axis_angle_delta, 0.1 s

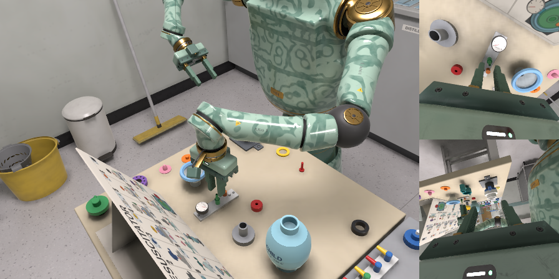R 334 -153 145, 0 84 -54, -100 0 1, 54. L 566 200 66, 0 -1 -100, 21 -98 1, 22. Base. Camera 881 707 712, -41 -66 -63, -80 59 -10

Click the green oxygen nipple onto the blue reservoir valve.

right position: 0.0 0.0 0.0; rotation: 0.41 0.76 0.50 0.1
left position: 0.0 0.0 -1.2; rotation: -0.04 0.25 -0.97 0.3
base: 0.0 0.0 0.0
